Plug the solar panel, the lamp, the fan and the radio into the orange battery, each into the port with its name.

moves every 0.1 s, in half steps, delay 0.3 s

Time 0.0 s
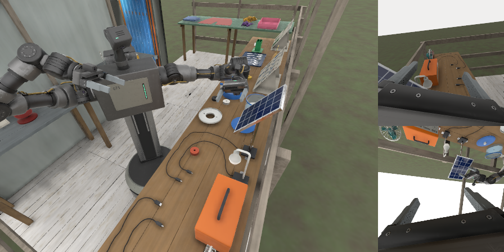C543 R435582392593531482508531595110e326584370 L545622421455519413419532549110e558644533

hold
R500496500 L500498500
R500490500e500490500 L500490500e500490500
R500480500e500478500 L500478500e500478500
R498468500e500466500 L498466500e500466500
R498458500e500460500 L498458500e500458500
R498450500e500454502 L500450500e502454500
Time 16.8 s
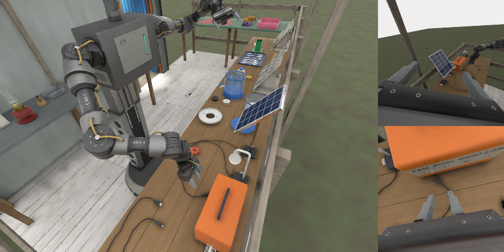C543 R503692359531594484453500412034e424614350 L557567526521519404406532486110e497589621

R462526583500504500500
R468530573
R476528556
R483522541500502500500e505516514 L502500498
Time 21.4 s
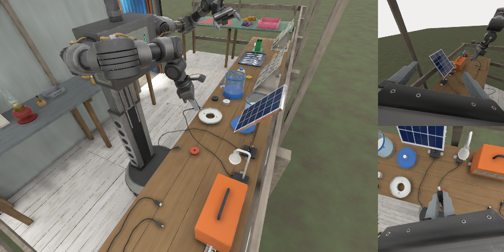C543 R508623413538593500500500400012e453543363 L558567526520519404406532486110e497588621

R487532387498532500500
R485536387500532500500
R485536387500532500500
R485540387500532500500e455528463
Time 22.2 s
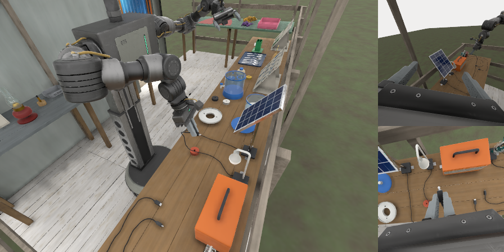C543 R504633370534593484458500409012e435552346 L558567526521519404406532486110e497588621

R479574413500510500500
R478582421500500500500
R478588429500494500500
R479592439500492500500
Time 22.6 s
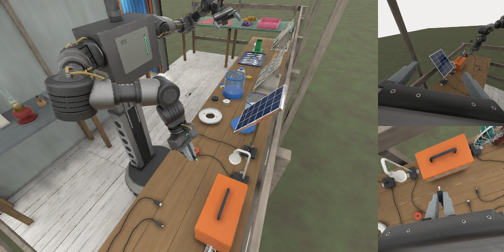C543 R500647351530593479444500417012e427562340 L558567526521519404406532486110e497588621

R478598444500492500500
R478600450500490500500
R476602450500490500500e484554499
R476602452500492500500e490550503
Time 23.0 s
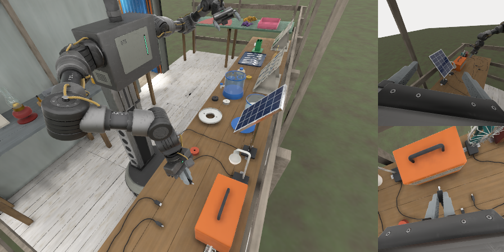C543 R495666337530593481447500415012e421574337 L558567526521519404406532486110e497588621

R480598451500492500500e499554508
R489590457500492500500e509556513
R503574460500492498500e517548517
R517552467
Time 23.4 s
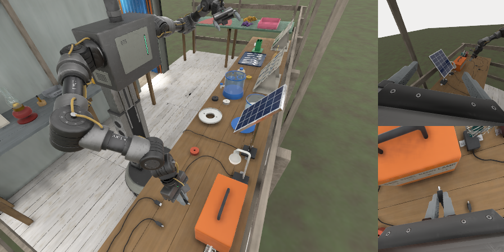C543 R490687326530594483452499412012e419586338 L558567526521519404406532486110e497588621

R528530474
R535514481500500500500
R531506484
R519502490
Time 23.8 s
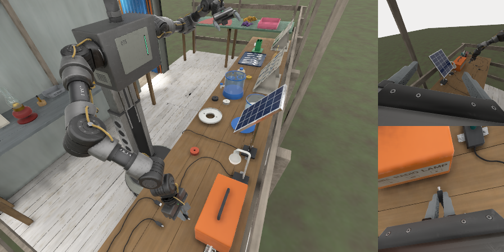C543 R493699319532594484455500411012e424594342 L558567526521519404406532486110e497588621

R508500497
hold
hold
hold
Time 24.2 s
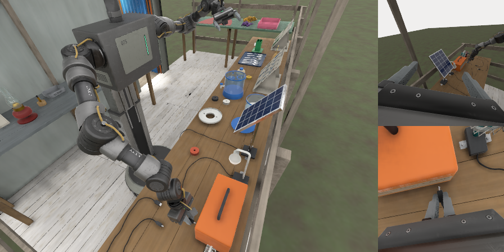C543 R497700316531594484455500411012e429596345 L558567526521519404406532486110e497588621

hold
R500500500
hold
hold
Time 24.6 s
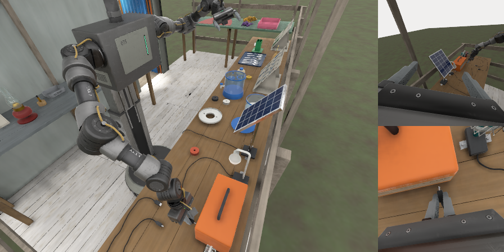C543 R497700317531594484455500411012e429596345 L558567526521519404406532486110e497588621

hold
hold
hold
hold
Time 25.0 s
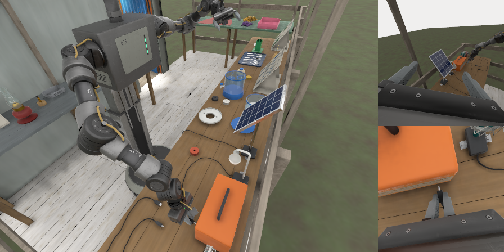C543 R497700317531594484455500411012e429596345 L558567526521519404406532486110e497588621

hold
hold
hold
hold
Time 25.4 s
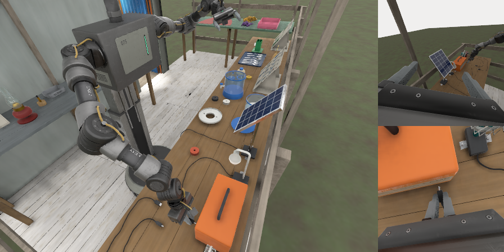C543 R497700317531594484455500411012e429596345 L558567526521519404406532486110e497588621

hold
hold
hold
hold
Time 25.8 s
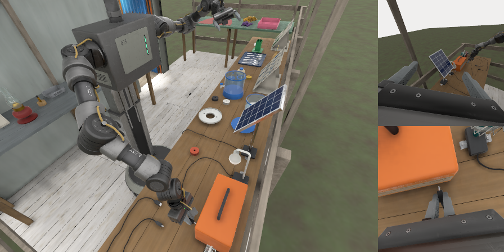C543 R497700317531594484455500411012e429596345 L558567526521519404406532486110e497588621

hold
hold
hold
hold
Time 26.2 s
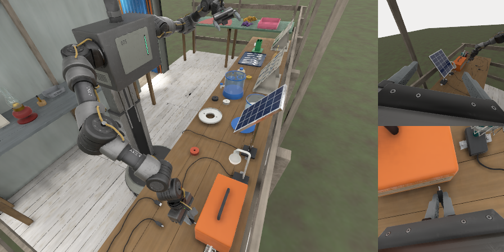C543 R497700317531594484455500411012e429596345 L558567526521519404406532486110e497588621

hold
hold
hold
R506500496
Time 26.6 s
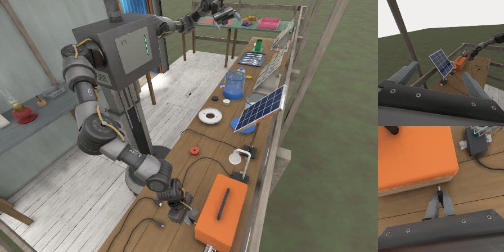C543 R497700317531594484455500411012e429596345 L558567526521519404406532486110e497588621

R513500491
R515500491
R515500493
R513500493
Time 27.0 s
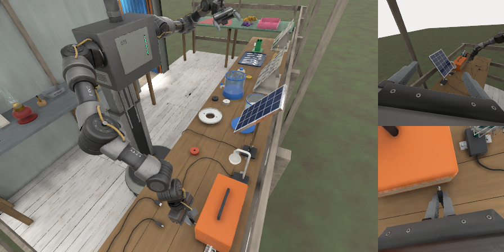C543 R498700316531594484455500411012e430597346 L558567526521519404406532486110e497588621

R515500493500500500500
R517500491
R521500488
R521500490 L504502498
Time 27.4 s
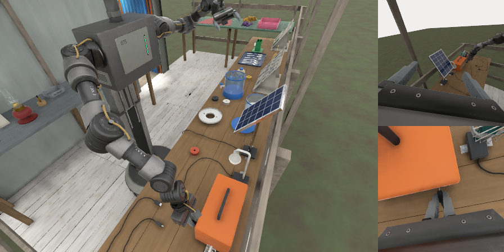C543 R500700315530594485455500411012e434598348 L557567526520519404406532486110e497588621

L504502498
R508500497
R502500500
R500500500
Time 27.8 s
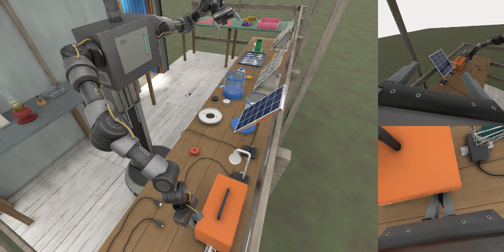C543 R501700314530594485455500411012e436599350 L557567526520519404406532486110e497588621

R498500502
R498500502 L502500500
R498500502
hold
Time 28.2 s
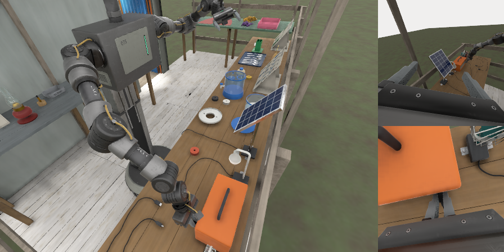C543 R501700314531594484455500411012e434598348 L558567526521519404406532486110e497588621

hold
hold
hold
hold
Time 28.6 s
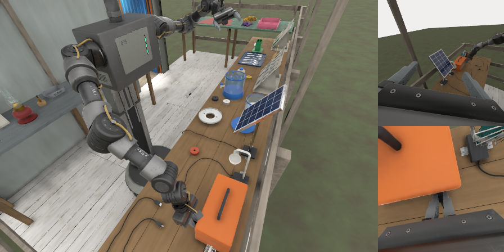C543 R501700314531594484455500411012e434598348 L558567526521519404406532486110e497588621

hold
hold
hold
hold
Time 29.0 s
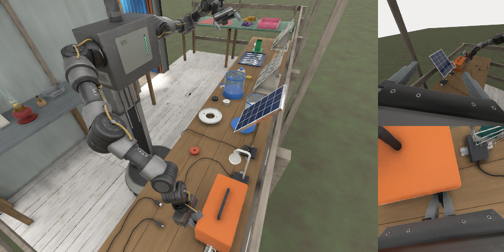C543 R501700314531594484455500411012e434598348 L558567526521519404406532486110e497588621

hold
hold
hold
hold
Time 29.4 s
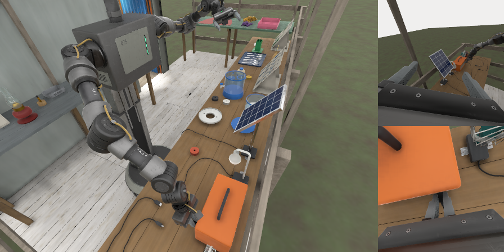C543 R501700314531594484455500411012e434598348 L558567526521519404406532486110e497588621

hold
hold
hold
hold
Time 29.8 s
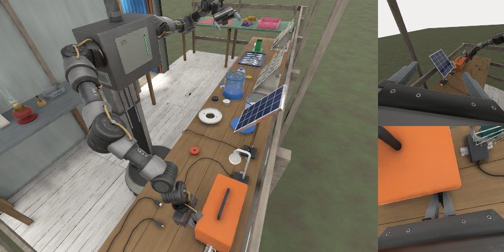C543 R501700314531594484455500411012e434598348 L558567526521519404406532486110e497588621

hold
hold
hold
hold
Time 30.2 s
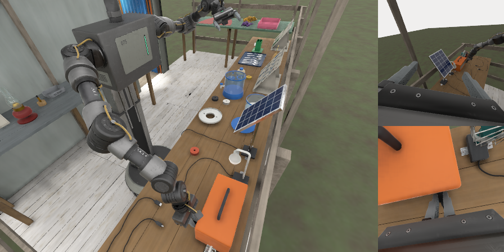C543 R501700314531594484455500411012e434598348 L558567526521519404406532486110e497588621

hold
hold
hold
hold
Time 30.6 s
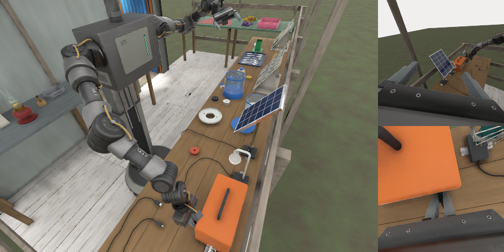C543 R501700314531594484455500411012e434598348 L558567526521519404406532486110e497588621

R498500500500498500522
R498498500
R490486505
R481470508
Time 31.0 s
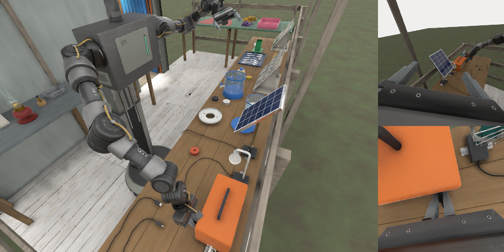C543 R501700314531594484455500411012e434598348 L558567526521519404406532486110e497588621

R461458513e449452460
R441456517502502500500
R417474516
R401500516500502500500
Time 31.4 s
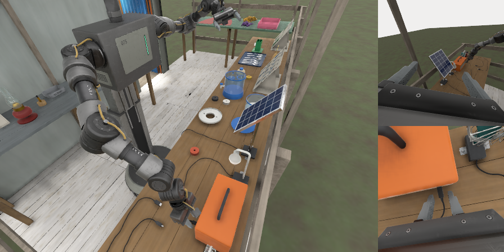C543 R497695316531594484456500410034e428593343 L558567526520519404406532486110e497588621

R393520514500502500500
R395528512e412500481
R404532509500502500500e425502488
R415534511e437506493
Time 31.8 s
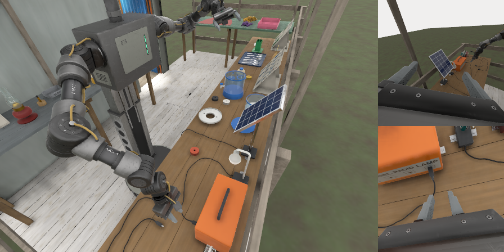C543 R481692319531594484454500411034e414588337 L558567526520519404406532486110e497588621

R433530509
R452524506
R476516504
hold
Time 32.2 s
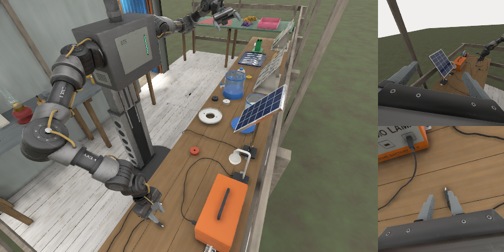C543 R461699321531593483453500412034e395589334 L558567526520519404406532486110e497588621

hold
hold
R500498500
hold
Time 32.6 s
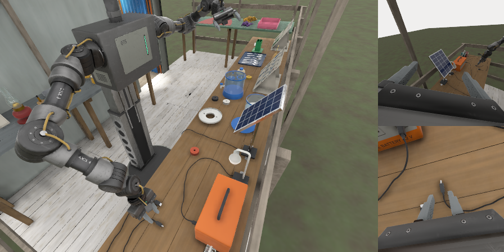C543 R458702322531594483453500412034e393590334 L558567526521519404406532486110e497588621

hold
hold
hold
hold
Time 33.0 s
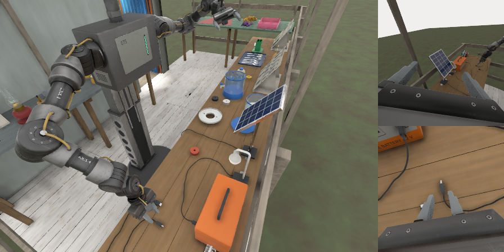C543 R458701322531594483453500412034e393590334 L558567526521519404406532486110e497588621

hold
hold
hold
hold
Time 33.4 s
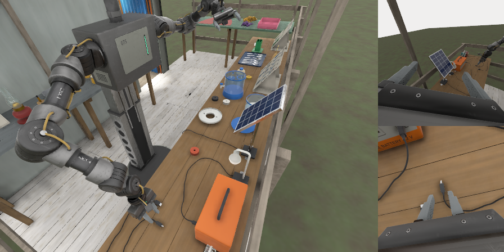C543 R458701322531594483453500412034e393590334 L558567526521519404406532486110e497588621

hold
hold
hold
hold
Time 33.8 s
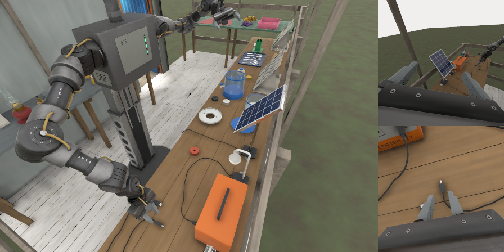C543 R458701322531594483453500412034e393590334 L558567526521519404406532486110e497588621

hold
hold
hold
hold
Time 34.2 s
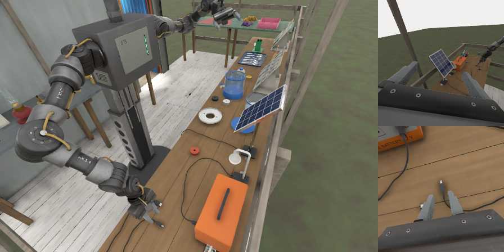C543 R458701322531594483453500412034e393590334 L558567526521519404406532486110e497588621

hold
hold
hold
hold
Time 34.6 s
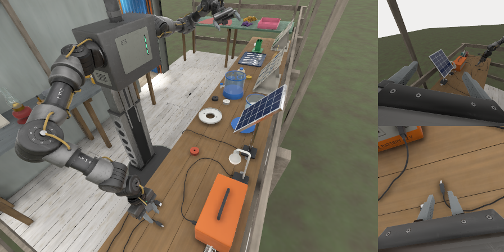C543 R458701322531594483453500412034e393590334 L558567526521519404406532486110e497588621

hold
hold
hold
hold
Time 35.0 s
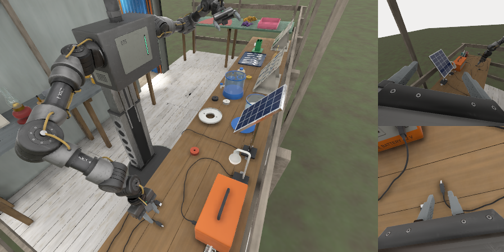C543 R458701322531594483453500412034e393590334 L558567526521519404406532486110e497588621

hold
hold
hold
hold
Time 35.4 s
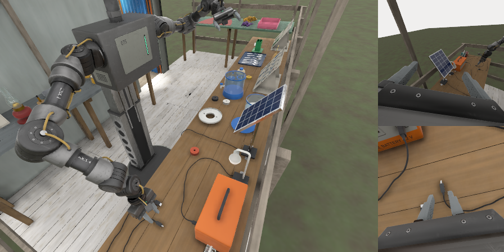C543 R458701322531594483453500412034e393590334 L558567526521519404406532486110e497588621

hold
hold
hold
hold
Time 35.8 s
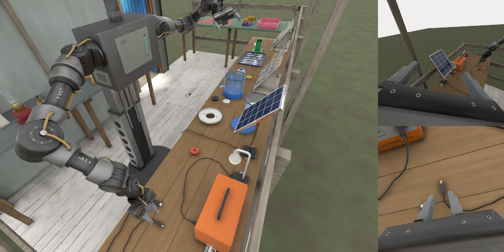C543 R458701322531594483453500412034e393590334 L558567526521519404406532486110e497588621

hold
hold
hold
hold
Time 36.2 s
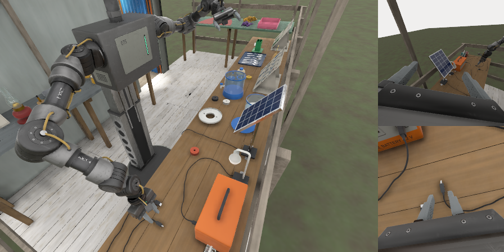C543 R458701322531594483453500412034e393590334 L558567526521519404406532486110e497588621

hold
hold
hold
hold
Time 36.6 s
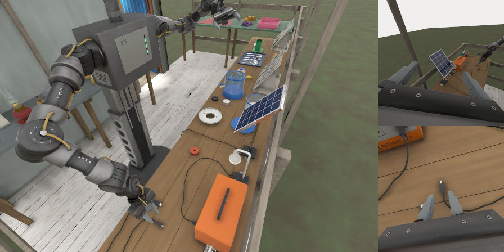C543 R458701322531594483453500412034e393590334 L558567526521519404406532486110e497588621

hold
hold
hold
hold
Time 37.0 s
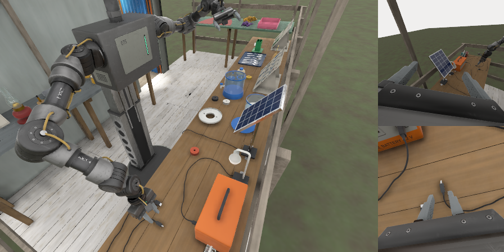C543 R458701322531594483453500412034e393590334 L558567526521519404406532486110e497588621

hold
hold
hold
hold
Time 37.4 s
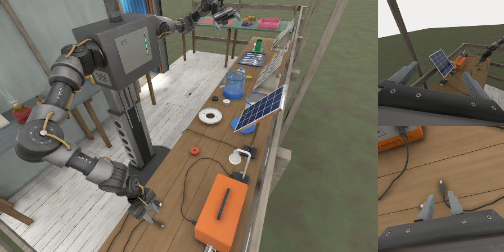C543 R458701322531594483453500412034e393590334 L558567526521519404406532486110e497588621

hold
hold
hold
hold
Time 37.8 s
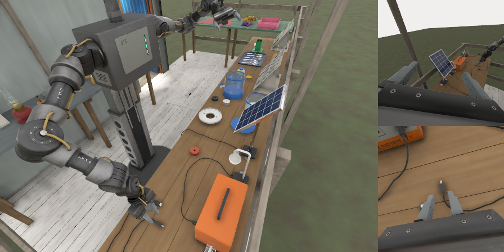C543 R458701322531594483453500412034e393590334 L558567526521519404406532486110e497588621

hold
hold
hold
hold
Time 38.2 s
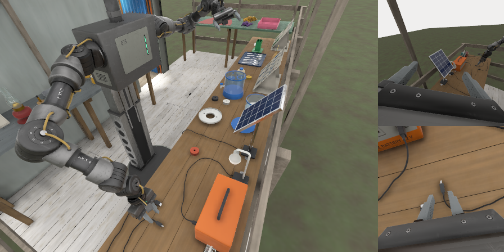C543 R458701322531594483453500412034e393590334 L558567526521519404406532486110e497588621

hold
hold
hold
hold
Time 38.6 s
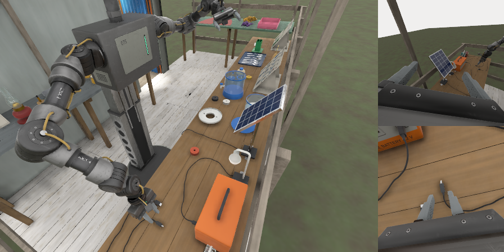C543 R458701322531594483453500412034e393590334 L558567526521519404406532486110e497588621

hold
hold
hold
hold
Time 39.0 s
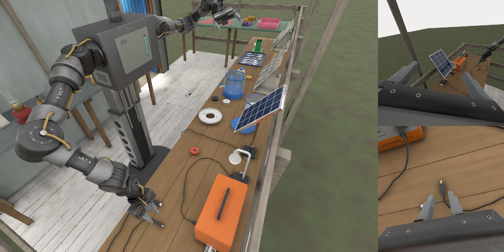C543 R458701322531594483453500412034e393590334 L558567526521519404406532486110e497588621

hold
hold
hold
hold
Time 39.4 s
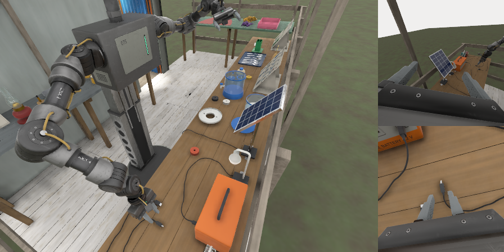C543 R458701322531594483453500412034e393590334 L558567526521519404406532486110e497588621

hold
hold
hold
hold
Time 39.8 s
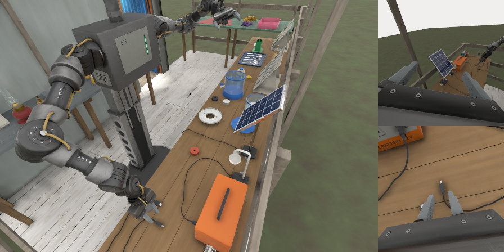C543 R458701322531594483453500412034e393590334 L558567526521519404406532486110e497588621

hold
hold
hold
hold
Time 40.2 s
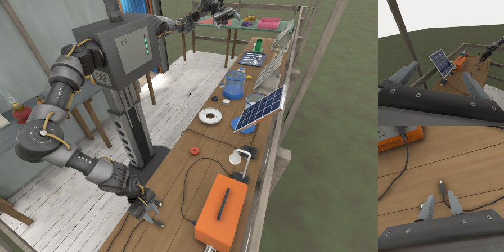C543 R458701322531594483453500412034e393590334 L558567526521519404406532486110e497588621

hold
hold
hold
hold
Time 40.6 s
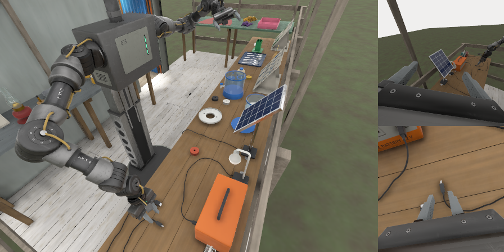C543 R458701322531594483453500412034e393590334 L558567526521519404406532486110e497588621

hold
hold
hold
hold
